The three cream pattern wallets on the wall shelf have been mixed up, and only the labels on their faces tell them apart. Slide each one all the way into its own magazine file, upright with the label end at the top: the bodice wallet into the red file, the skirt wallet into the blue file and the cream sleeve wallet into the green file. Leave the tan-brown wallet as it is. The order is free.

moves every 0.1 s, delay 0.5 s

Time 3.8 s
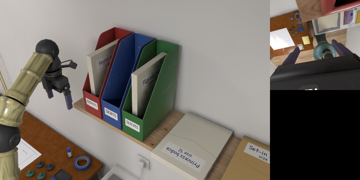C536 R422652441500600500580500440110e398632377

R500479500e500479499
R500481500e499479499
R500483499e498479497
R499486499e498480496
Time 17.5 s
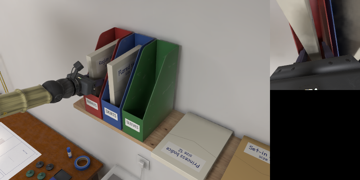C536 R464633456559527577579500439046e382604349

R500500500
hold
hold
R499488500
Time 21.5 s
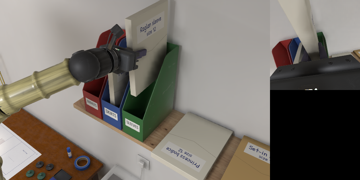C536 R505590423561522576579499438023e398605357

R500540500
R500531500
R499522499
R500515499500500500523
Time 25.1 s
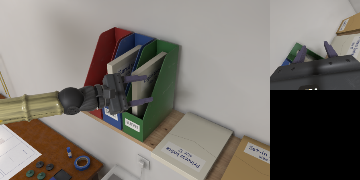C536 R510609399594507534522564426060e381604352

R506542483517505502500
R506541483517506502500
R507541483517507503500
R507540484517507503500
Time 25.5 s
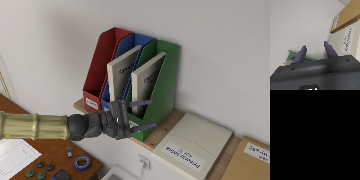C536 R513625389596502526514582444060e383604350

R507540485516507502500
R508539487516507502500
R509537490515506502500
R507529493511504502500
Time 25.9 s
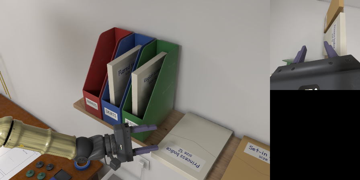C536 R516644381598499518507594467060e391604353

R505518496507503502500
R502508498504502501500
hold
hold
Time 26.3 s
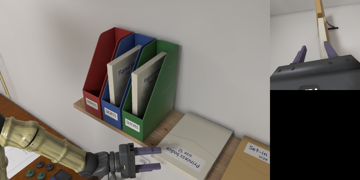C536 R519662375600499508502600491060e404606359

hold
R505499504
R510499508
R513499511
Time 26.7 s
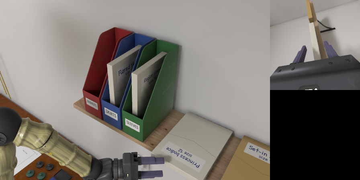C536 R521668374600500504500600501060e412608362

R514499512500499500500
R511498509
R508498506
R504499504
hold
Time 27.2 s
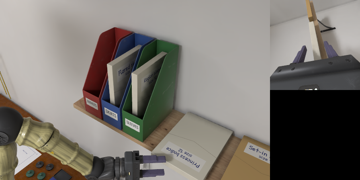C536 R523668375600500504500600501060e413609364

hold
R499500499499500499460
R500500499499500500460
R500500500500500500460
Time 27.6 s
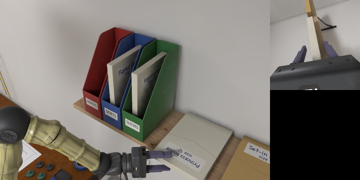C536 R528668379600500505500600501060e416610366

R500499500500500500469
hold
hold
hold
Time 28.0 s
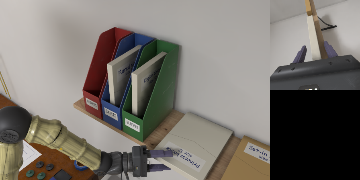C536 R528668380600500505500600500052e417610366

hold
R496491495
R492482490
R487471484499499500500
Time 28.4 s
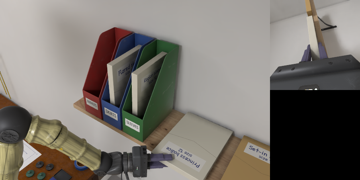C536 R528668380600500505500600499023e417610366

R486465481497499500500
R488465483493498501500
R492470488490498502500
R495478493492499501500
R497486496495499500500
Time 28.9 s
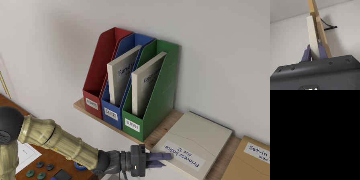C536 R526663377600502505498600498023e413609364

R499493498
hold
hold
R499499500
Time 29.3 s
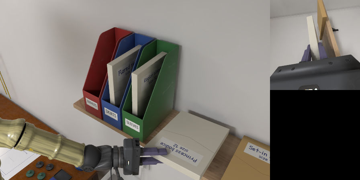C536 R522649371599507508495599486023e398605355

R499497499500500499500
R497489497497499500500
R495480494492498502500
R492470490488497504500
R490464488485496505500
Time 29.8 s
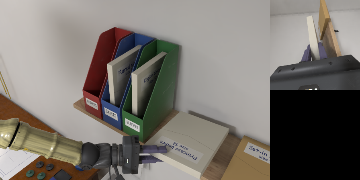C536 R521647370599507508494598483023e395604354

R490462488484496505500
R490463488484497504500
R490464487485497504500
R489465484484496505500
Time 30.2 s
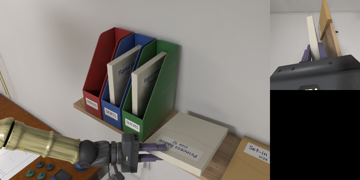C536 R520643369599510509492597476023e391604352

R487466483484495505500
R485468484485494504500
R482469488486493504500
R478470492487491504500
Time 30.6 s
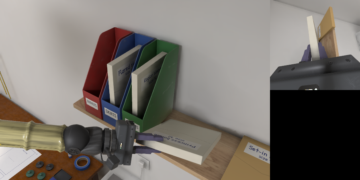C536 R516627363597523511485586452023e381604349

R474472497488488505500e496500496
R471474502490487505500e498500497
R468476508491486505500e498500495
R467478513492485505500e500500495
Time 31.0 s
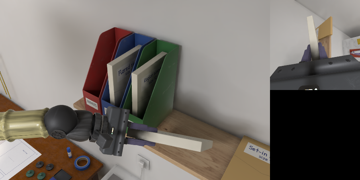C536 R510613356593535511482569430023e378604345

R466479516492485505500e502500497
R465481519493485505500e504499499
R465482525494484504500e505498501
R466483529494484504500e508497503
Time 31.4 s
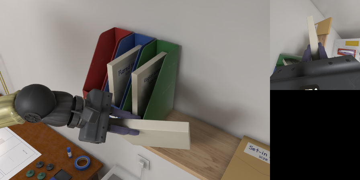C536 R499601355586547519489553416023e376605342

R466486534494483504500e510497504
R467488538495483503500e511497506
R468490542497483502500e510498507
R467490545498482502500e510497508
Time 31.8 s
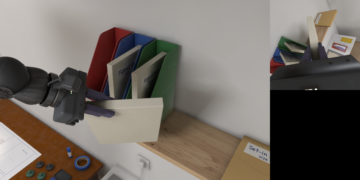C536 R484591362575558531506541409023e377605341

R466489545498482500500e509497508
R466488545499482498500e507497508
R468486546500483495500e506497508
R472485548501484492500e506497510
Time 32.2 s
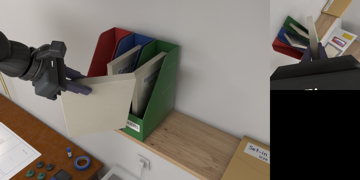C536 R470586374563566541524533409023e380605343

R484486551502487489500e507498512
R497488553502489486500e507497513
R508491554502491484500e509497513
R516494552503494484500e510498515
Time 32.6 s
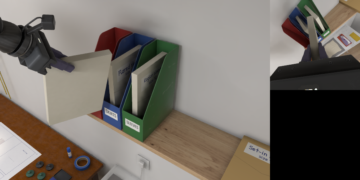C536 R453580395548569554550529418023e383604346

R520496551503495485500e510499518
R521497547503496486500e511499519
R517498536503497489500e510500515
R512499523502498493500e507500511
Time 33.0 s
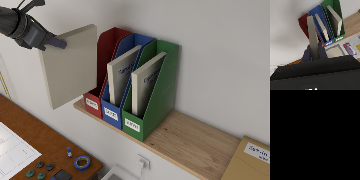C536 R446575414546562563568521430023e386604351

R506499509e504498506
R502499501501500499500e502498501
Re501499501
hold
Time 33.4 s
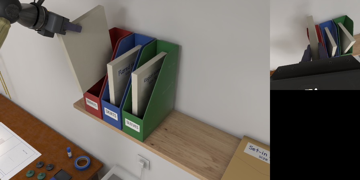C536 R453572437553549569577505437023e390604358

hold
R503508505498500502500
R508518511496501504500
R512525517494501506500
